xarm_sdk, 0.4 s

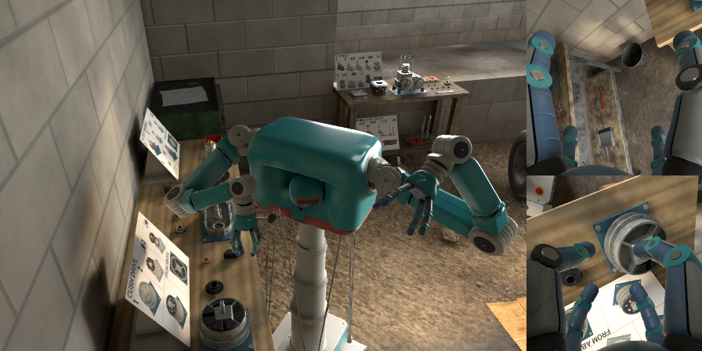R 331 -76 245, 30 21 -93, 90 -40 20, 52, tips 0 -33 123, 33 0 123, 0 33 123, -34 0 124. L 319 376 540, 73 -31 -61, -47 -87 -13, 126, tips 0 73 123, 73 0 123, 0 -73 123, -73 0 123. Base. Camera 1157 539 1161, -71 -46 -52, -53 85 -3
right.set_servo_cartesian([330.5, -75.5, 245.0, 167.8, -17.8, 69.9])
right.set_gripper_position(352)
right.move_thumb(0.0, -32.8, 123.3)
right.move_index(33.0, 0.0, 123.1)
right.move_middle(0.0, 32.8, 123.2)
right.move_ring(-33.8, 0.0, 123.6)
left.set_servo_cartesian([319.4, 375.8, 539.8, -168.3, -51.7, -37.5])
left.set_gripper_position(850)
left.move_thumb(0.0, 72.7, 123.1)
left.move_index(72.8, 0.0, 123.1)
left.move_middle(0.0, -72.8, 123.1)
left.move_ring(-72.8, 0.0, 123.1)
base.move(0.0, 0.0, 0.0)

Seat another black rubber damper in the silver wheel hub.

right.set_servo_cartesian([330.2, -75.8, 245.0, 167.8, -17.8, 69.9])
right.set_gripper_position(351)
right.move_index(33.1, 0.0, 123.1)
right.move_middle(0.0, 32.7, 123.1)
right.move_ring(-33.7, 0.0, 123.7)
left.set_servo_cartesian([319.7, 376.5, 539.3, -168.3, -51.7, -37.4])
base.move(2.6, 6.5, -11.0)
